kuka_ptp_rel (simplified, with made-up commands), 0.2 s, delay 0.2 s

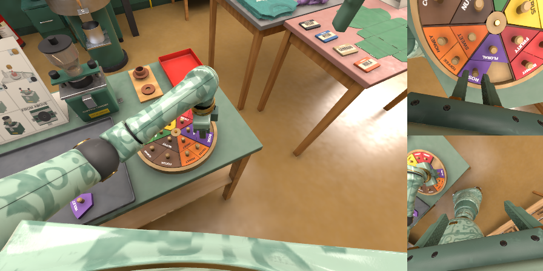R joints 134 46 -92 110 -103 132 -160, 362 -198 1285, 0 0 -100, 0 -100 0, 110. L joints 46 5 -50 81 81 -130 8, 467 33 868, 1 -1 -100, 100 2 1, 25. Torso joints 375. Base. Camera 122 5 1397, 53 4 -85, 8 -100 0

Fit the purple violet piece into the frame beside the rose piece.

L: PTP_REL {A1 -2.81, A2 6.38, A3 3.64, A4 5.77, A5 3.28, A6 -2.46, A7 15.02}
L: GRIP(28.3)
